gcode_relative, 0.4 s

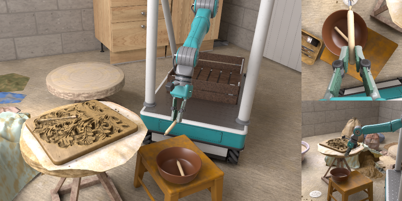R 769 1 472, 37 -2 -93, -25 -96 -8, 12. Camera 1721 200 1059, -84 -27 -47, -32 95 3

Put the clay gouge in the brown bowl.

G91 G1 X0.2 Y33.2 Z-81.6 A1.0 B0.7 C1.8 S0.0
